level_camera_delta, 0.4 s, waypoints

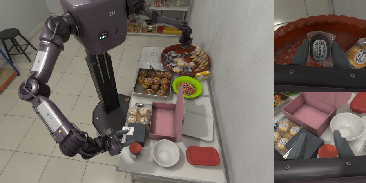R -62 731 329, 73 51 44, 52 0 -86, 50. L 430 911 1317, 18 90 39, 91 0 -41, 40. Base. Camera 971, -2 77 64, 100 3 0

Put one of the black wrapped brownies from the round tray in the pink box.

R500501500 L489414471498532504499 B500501499
